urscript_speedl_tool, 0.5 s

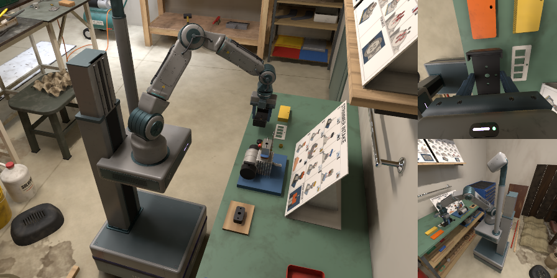R 242 920 1281, -1 100 1, 96 1 -28, 58. Base. Camera 987, 0 63 77, 100 0 0

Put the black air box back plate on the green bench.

speedl(in_tool([0.000, 0.001, 0.087, 0.00, 0.00, 0.00]), a=5)
rq_move(132)
set_base([0.000, 0.000, 0.000])
